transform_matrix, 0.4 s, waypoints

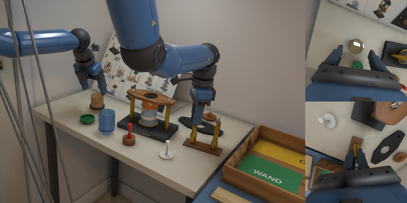R 532 -234 97, 0 0 -100, 77 64 0, 15. L 470 181 104, 38 6 -92, 16 -99 0, 78. Base. Camera -289 -592 540, 76 50 -40, 58 -81 8
right matrix: -0.636 0.771 0.000 0.532 0.771 0.636 0.000 -0.234 0.000 0.000 -1.000 0.097; gripper: 0.015
left matrix: 0.910 0.161 0.381 0.470 0.149 -0.987 0.060 0.181 0.386 0.002 -0.923 0.104; gripper: 0.078
base: 0.000 0.000 0.000

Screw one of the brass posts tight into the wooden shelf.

right matrix: -0.780 0.626 0.002 0.521 0.626 0.780 0.001 -0.222 -0.001 0.002 -1.000 0.155; gripper: 0.000
left matrix: 0.910 0.161 0.381 0.470 0.149 -0.987 0.060 0.181 0.386 0.002 -0.922 0.104
